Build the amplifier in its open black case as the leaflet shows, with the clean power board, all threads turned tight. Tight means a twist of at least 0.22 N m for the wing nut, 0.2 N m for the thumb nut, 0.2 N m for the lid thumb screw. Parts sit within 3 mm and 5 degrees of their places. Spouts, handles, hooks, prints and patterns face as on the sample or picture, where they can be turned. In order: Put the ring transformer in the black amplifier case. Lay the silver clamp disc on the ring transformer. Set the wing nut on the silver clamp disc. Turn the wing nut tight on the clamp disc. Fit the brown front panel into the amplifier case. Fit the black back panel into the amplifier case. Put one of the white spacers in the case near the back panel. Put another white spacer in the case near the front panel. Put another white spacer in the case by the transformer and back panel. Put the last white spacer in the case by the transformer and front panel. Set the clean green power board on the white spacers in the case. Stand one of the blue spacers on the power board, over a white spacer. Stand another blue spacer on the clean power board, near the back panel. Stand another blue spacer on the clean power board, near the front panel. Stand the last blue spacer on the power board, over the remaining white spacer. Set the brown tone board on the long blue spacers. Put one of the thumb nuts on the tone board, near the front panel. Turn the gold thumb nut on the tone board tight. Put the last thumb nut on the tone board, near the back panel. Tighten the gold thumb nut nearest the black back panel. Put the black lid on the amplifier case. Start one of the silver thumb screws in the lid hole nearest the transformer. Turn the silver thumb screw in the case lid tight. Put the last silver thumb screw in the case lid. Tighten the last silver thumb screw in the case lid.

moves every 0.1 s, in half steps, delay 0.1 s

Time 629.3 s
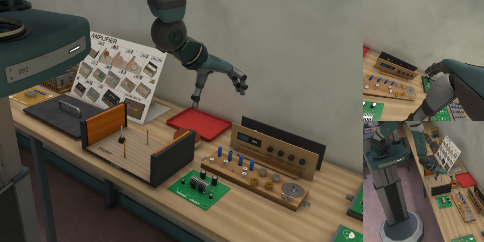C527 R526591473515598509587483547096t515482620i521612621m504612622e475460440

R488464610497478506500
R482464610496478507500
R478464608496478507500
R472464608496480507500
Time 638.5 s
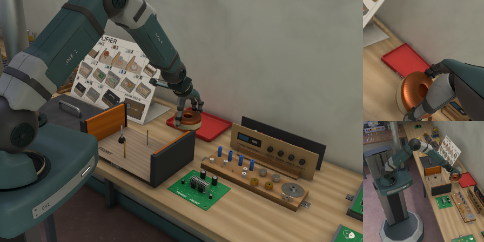C527 R510641541500600500559500581089t515492624i522596625m504596625e456531461

R432422492500490500500
R408456487500486500500
R393482485500484500500
R387492485500484500500
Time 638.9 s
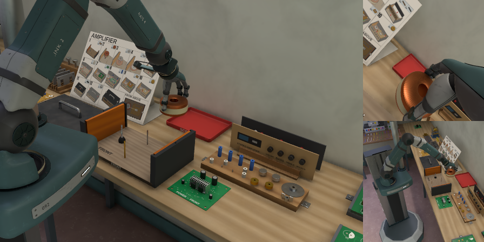C527 R492632538501600500552499586089t516492624i522596625m504596625e446521455

R386492486500482500500
R386492486499480501500
R387492488499480501500
R389492489500480500500
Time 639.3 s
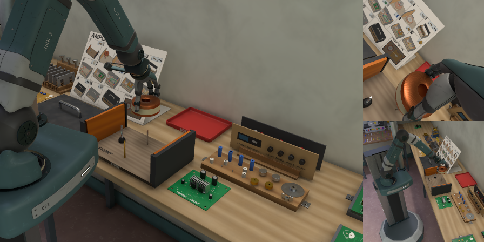C527 R469632536501600500539500592089t516492624i522596625m504596625e436515452

R404490491501482501500
R430490492499488501500
R459492494499494501500
R482492498
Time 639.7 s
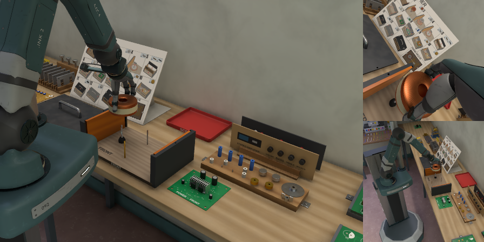C527 R454632534500600500530500595089t516492624i522596625m504596625e431513449

hold
R499492501500500500500
hold
R500502500
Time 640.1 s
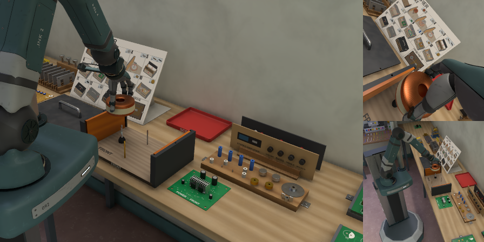C527 R453632534500600500530500596089t516492624i522596625m504596625e431513450

R500520500t501545501i497466498
R501540501
R503552503
R501558501
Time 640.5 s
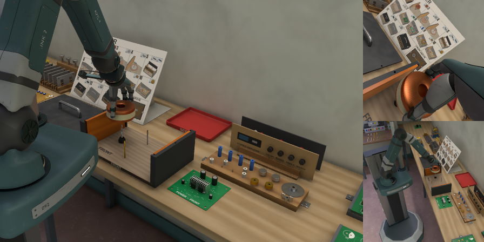C527 R453641535500600500530500595089t516492624i521596625m504596625e433517456

R501560499
R500558497
R500552497
R500542497
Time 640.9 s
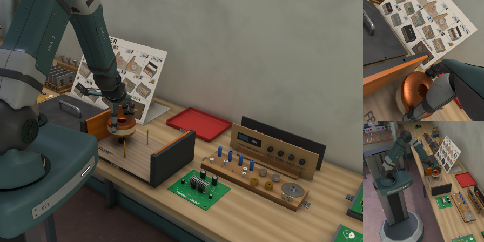C527 R453655535500600500530500595089t516492624i521596625m504596625e436525465

R499530499
R500522500
R501518499t500545501i499466498
R500512497
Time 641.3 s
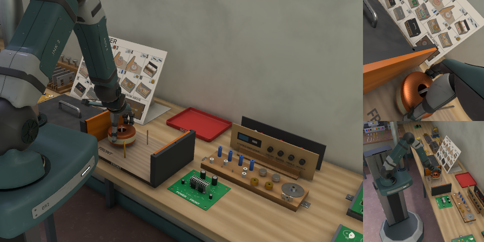C527 R454662535500600500530500595089t516492624i521596625m504596625e437530470

hold
hold
R500492500
hold
hold
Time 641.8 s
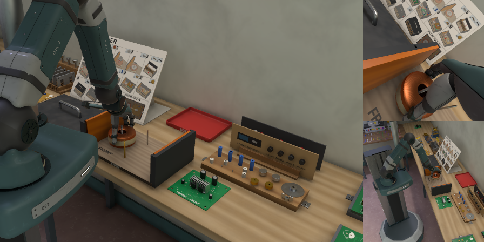C527 R454663535500600500530500595090t516492624i522596625m504596625e437530470

Rt499545501
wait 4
Rt498543502i498468499m501483499
R499500499t499520503i499484501m501492500
Rt500499500i500501500m500501500
Rt501498499i500503500m500503500
Rt500495498i500504500m500504500
Rt500492495i500512497m500513498
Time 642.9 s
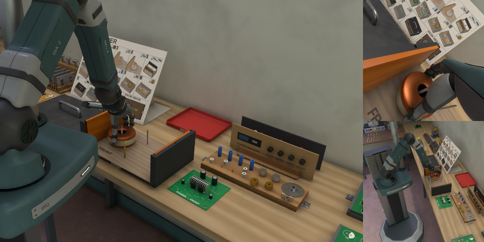C527 R454663535500600500530500595096t516488623i522599625m504598625e437531470

Rt499489494i500511497
Rt499496498i499508498m500508499
Rt501502502i499502500
Rt502505503
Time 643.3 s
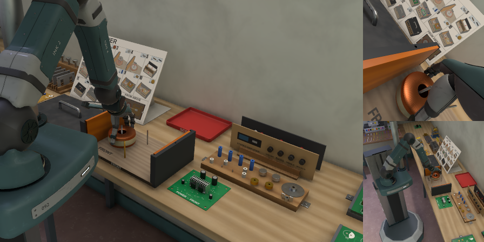C527 R453663535500600500530500595096t515480619i521611622m504610624e437531470

Rt500504502
Ri500499500
hold
hold
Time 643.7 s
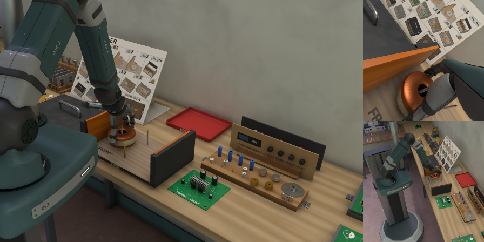C527 R453663535500600500530500595096t516485621i521608623m504610624e437531470

R500498500
R500490500
R501478499
R501454499
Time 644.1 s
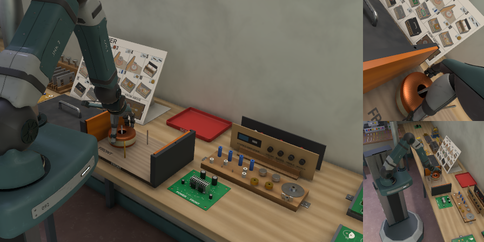C527 R453661535500600500530500595096t516485622i521609623m504610624e437529469

R500430500
R500418500
R499418499
R500432500
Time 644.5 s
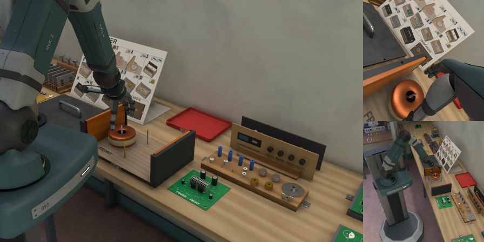C527 R454645535500600500530500595096t516485622i521609623m504610624e434519459

R500454500
R500476500
hold
R500498500
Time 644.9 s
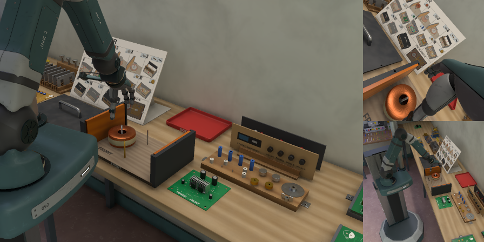C527 R453638535500600500530500595096t516485622i521609623m504610624e432516454

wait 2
Rm500498500
Rt499501500i498499500m500478499
Rt500502501i496498501m501448484
Rt500502501i495497501m501442465
Rt500502501m502457454
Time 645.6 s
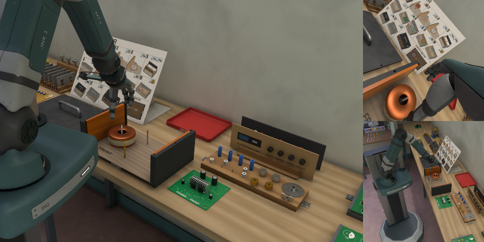C527 R453638535500600500530500595090t515486622i518608623m505574618e432516454

hold
Rm501495483
Rm500499493
hold
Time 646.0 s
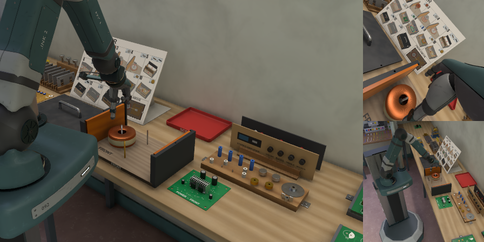C527 R453638535500600500530500595072t515488623i516606624m506544577e432516454

hold
R519494491500504500500t500515502i499484501
R543490482500510500500t500517499i499482498
R570492470500518500500t500516497i500484495
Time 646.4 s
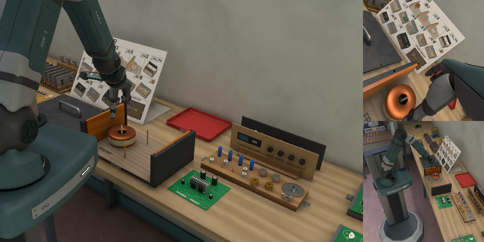C527 R456638533500600500532500595062t515494624i515597625m506544574e434516453

R590498462500522500500t500511491i501486483
R602500457500524500500t500512484i501489485
R608500454500524500500t501511486i501490489
R608500454500524500500t501512491i500497497
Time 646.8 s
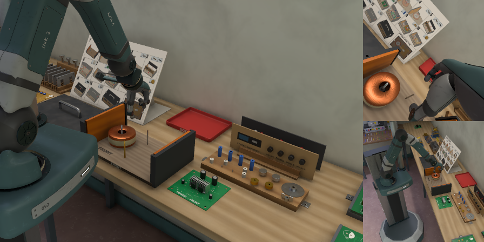C527 R475637526500600500547500588033t516512613i516577609m506544574e440515449

R608500454500524500500t500504496i501495499
R608500451500524500500t500505499
R609500450499524499500t500501499
R608498451500522497500t500509498i501492497m501500498
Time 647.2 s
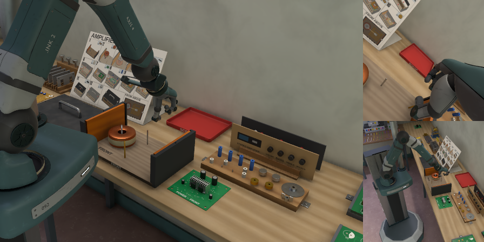C527 R496637516499600500562500578023t516520607i517572607m506544574e448517446

R606500453501522499500t500501500i500497500m501500500
R606502453500522500500t500508498i501491497m500500498
R608504451500522500500t500497501i499504502m500500501
R606512453499520499500
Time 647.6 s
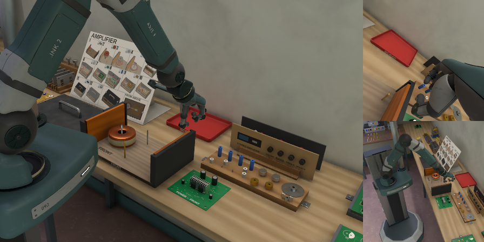C527 R518637506500600500574500567014t516526605i518565605m506544573e458520444

R606520453499520499500
R604524453500518500500m500500501
R602526454501518499500
R602526454500516497500
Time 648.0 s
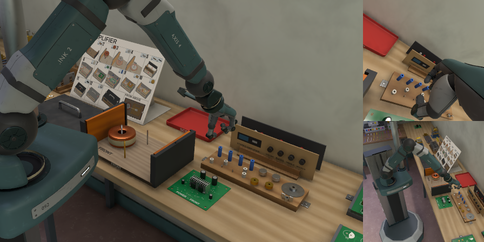C527 R540642497499600500583501556021t516522606i517571608m506544574e469527443

R602528454500516497500
R602528454501516499500
R601528455500516500500
R601526455500514500500
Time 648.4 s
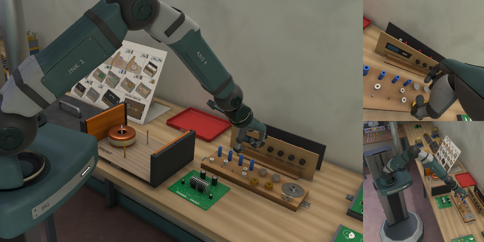C527 R562648488500600500589500545021t516522606i517571608m506544574e481538441

R601526455500512497500
R599526454500512497500
R592524458501512499500
R571518467501508499500
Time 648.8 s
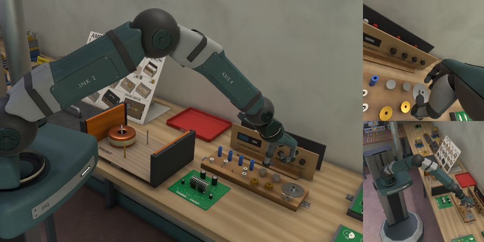C527 R583653478499600500593501536021t516522606i517571608m506544574e491552437

R546512479500504497500
R522504488
R507502496
R500500500500500500500
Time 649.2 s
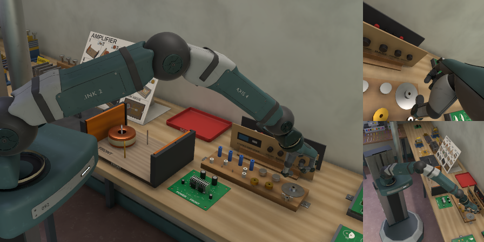C527 R591656474500600500594500533021t516522606i517571608m506544574e494558436

hold
R500498500
R500500500
R499516501
R497534506
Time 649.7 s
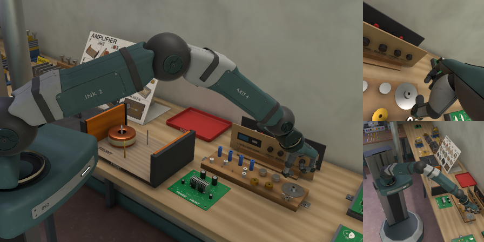C527 R591656474500600500594500533021t516522606i517571608m506544574e494558436

R497554506
R497564506
R497554503
R499534501
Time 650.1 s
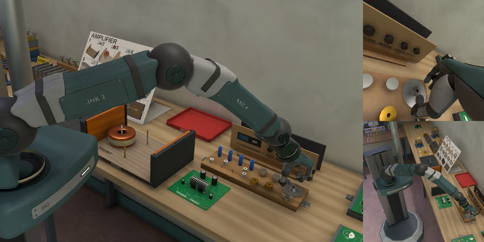C527 R591668475500600500594500534021t516522606i517571608m506544574e496566438

R497516500
hold
hold
R500500500500500500500t501505500i501495500
hold
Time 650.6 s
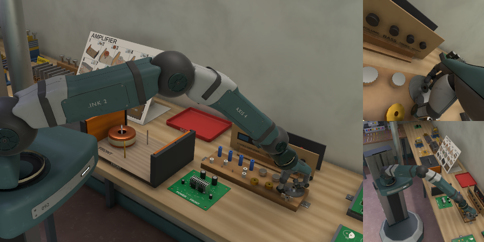C527 R590671476500600500594500534021t516522606i517571608m506544574e496567438

Ri501495500
Ri500495500
Rt500502500i500495500
Ri500495500
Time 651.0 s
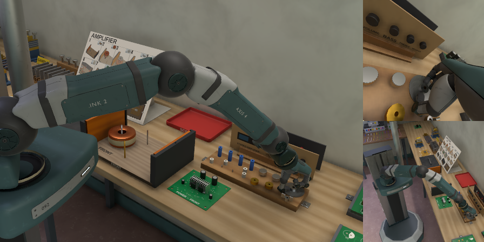C527 R590671476500600500594500534013t517527606i518565608m506544574e496568438

Rt500503500i500495500
Rt500504500i500497500
Rt500501499i500499499
R500504500t501502498i501497498m500500497
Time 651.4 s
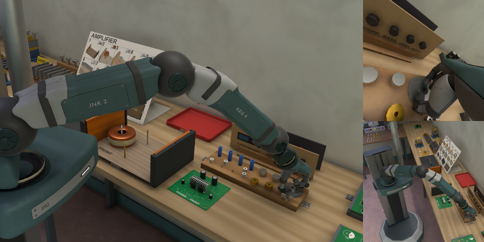C527 R590671476500600500594500534009t517529607i518562608m506544574e496567438

hold
R500504500t501504499i501496499m500500497
Rt500503499m500500497
R499504499m500500497
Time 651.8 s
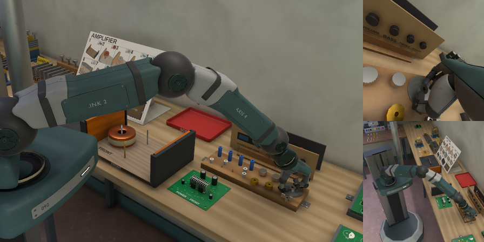C527 R591671476500600500594500534009t518529606i518562607m506544571e497568438

Rm500500497
hold
Rm500500497
hold
hold
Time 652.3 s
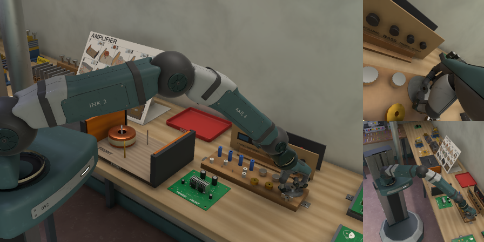C527 R590671476500600500594500534008t518530607i518562608m506544567e497568438

R501496499m500501498
R500484500
R497464500
R487446504500498500500
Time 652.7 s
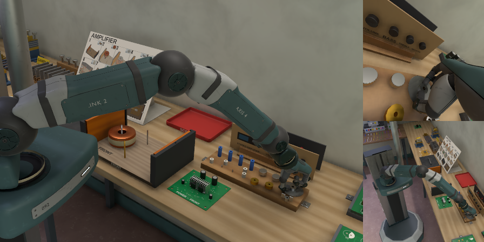C527 R590669476500600500594500534008t518531606i518562609m506545565e496565438

R457442518500494500500
R425450531500490500500
R407458538500488500500
R401462540500488500500
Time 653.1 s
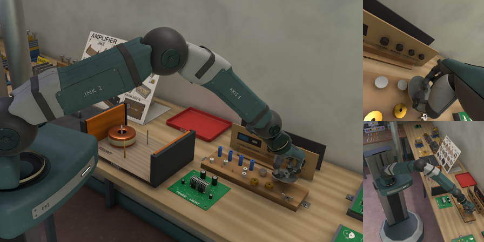C527 R579658480501600500592499538008t518531606i518562609m506545564e488549439

R401466543500488503500
R401466543500486503500
R401466543499484501500
R398466543499484501500
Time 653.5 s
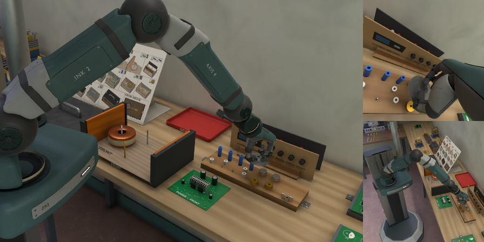C527 R559650489500600500588499547008t518531606i518562609m506545564e477535442

R399466545501484501500t499501499i501494497
R399466545501484501500
R399466545499482501500
R398470546499482501500
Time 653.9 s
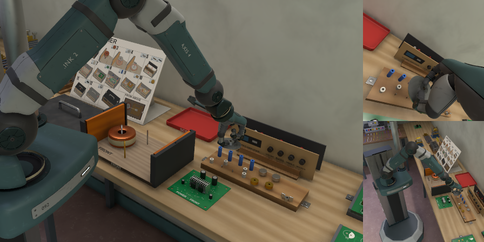C527 R538643498501600500582499557008t518530606i518562608m506545564e465525444

R396478547500482503500
R394486547501480501500
R394492547500478500500
R394498547499478501500
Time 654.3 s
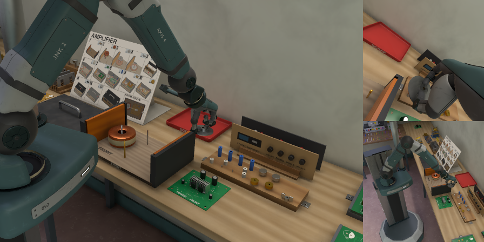C527 R516639507500600500573499569008t518530606i518562608m506545564e455519445

R394500547499478501500
R394500547500478500500
R392498546501476501500
R392498546501476501500
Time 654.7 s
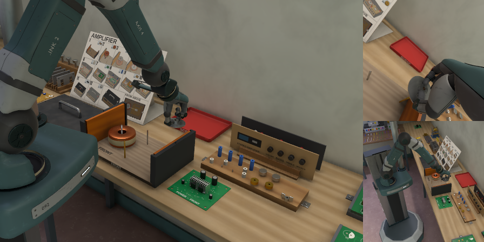C527 R495639516500600500560500580008t518530606i518562608m506545564e446517448

R392500546500476500500
R392500546499476501500
R391500547499476501500
R392504546501476501500
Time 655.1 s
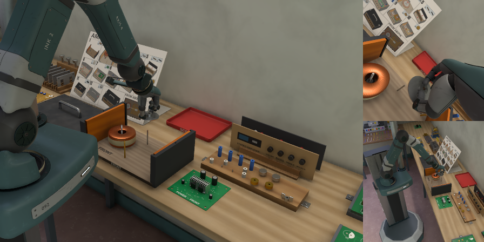C527 R473639526500600499545501589008t518530606i518562608m506545564e438516452

R404524540501478501500
R421544533500482500500
R451550521500490500500
R478540509501496501500
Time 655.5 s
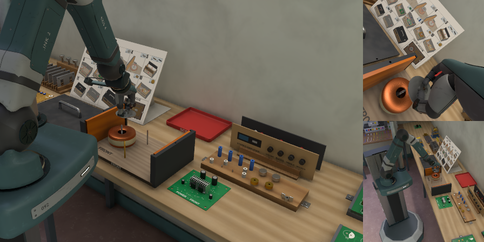C527 R455645533500600499531501595008t518530606i518562608m506545564e435520459

R491522503
hold
hold
hold
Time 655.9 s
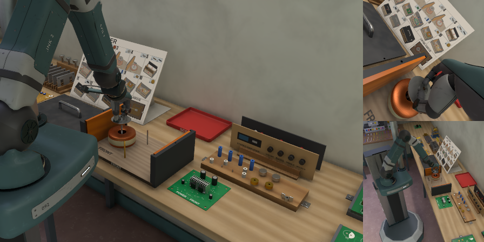C527 R454649534500600500530500595008t518530606i518562608m506545564e435522461

R500514500
R500526500
R500528500
R500526500
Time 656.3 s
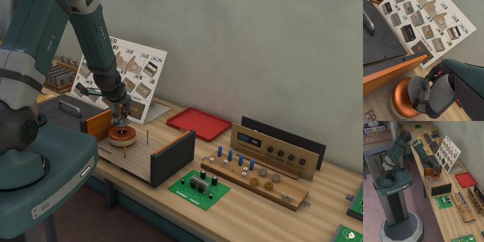C527 R454653534500600500530500595008t518530606i518562608m506545564e436524464

R500526500
R500528500
R500526500
R499522499
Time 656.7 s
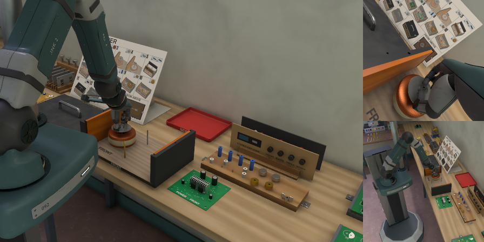C527 R454659534500600500530500595008t518530606i518562608m506545564e437528468

hold
hold
R501500499
hold
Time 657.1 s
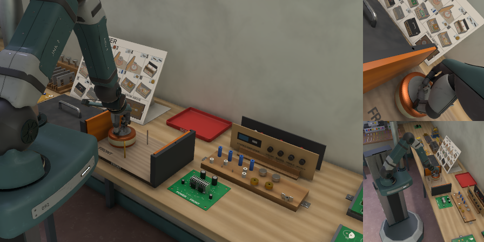C527 R454661534500600500530500595008t518530606i518562608m506545564e437529469

hold
hold
Rt499501500i500497499
Rt500501500i500499500
Rt500498500i500502500
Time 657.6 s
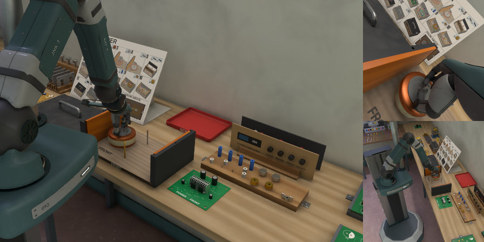C527 R454661534500600500530500595009t518530607i518562608m506545564e437529469

Rt500495500i500504500
Rt499493501i499507499m500499502
R500500500500498500500t499495499m500499505
Rt499499499m500500506
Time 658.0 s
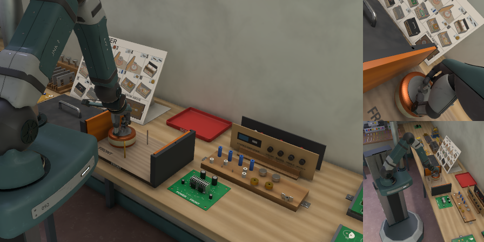C527 R454661534500600500530500595017t517524607i517568608m506544566e437529469

R500500500500500500500i500501500m500500506
R500490500m500500505
R499468499i500499500
R499442499
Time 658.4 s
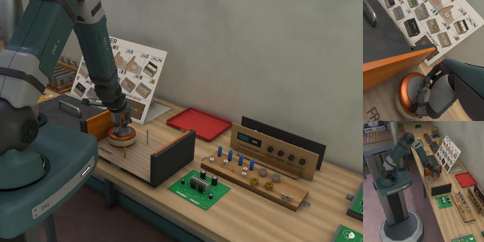C527 R454658534500600500530500595017t517525606i517569608m506544573e437527467

R500418500m500500501
R500420500
R500440500
R500464500
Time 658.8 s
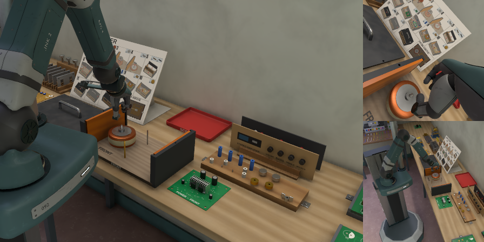C527 R454643534500600500530500595017t517525606i517568608m506544574e433518457

hold
hold
hold
R513486493
